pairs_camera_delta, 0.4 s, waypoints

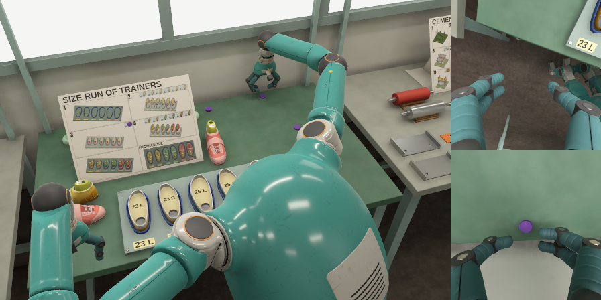R 153 -249 1716, 0 66 76, -96 20 -18, 36, tips 0 -28 130, 12 26 130, -12 26 130. L -345 273 1000, 1 73 68, 85 -36 38, 72, tips 0 45 146, 12 -44 147, -12 -44 146. Base. Camera 1015, -2 -74 -67

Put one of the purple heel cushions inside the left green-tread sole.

R: position x=+1 y=+25 z=+22 rotation rx=-0.1 ry=-0.1 rz=-0.1 grip=+1 thumb thumb_x=+0 thumb_y=-1 thumb_z=+0 index index_x=+0 index_y=-1 index_z=+0 middle middle_x=+0 middle_y=-1 middle_z=+0 | L: position x=+0 y=-1 z=+0 grip=+1 thumb thumb_x=+0 thumb_y=+0 thumb_z=+0 index index_x=+0 index_y=-1 index_z=+0 middle middle_x=+0 middle_y=+0 middle_z=+0 | base forward=+0 left=+0 turn_left=+0.0
